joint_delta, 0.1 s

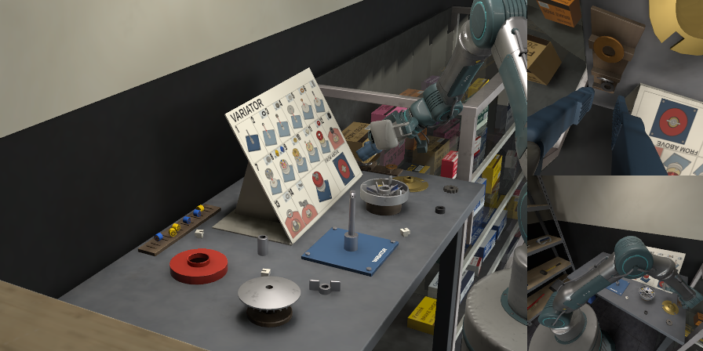R joints 37 45 91 77 41 -118, 692 -308 49, 72 25 -65, -33 94 0, 34. Torso joints 92. Base. Camera -420 1112 719, 67 -64 -38, -70 -72 -1

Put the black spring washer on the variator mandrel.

R492524477533510475500 B500500500
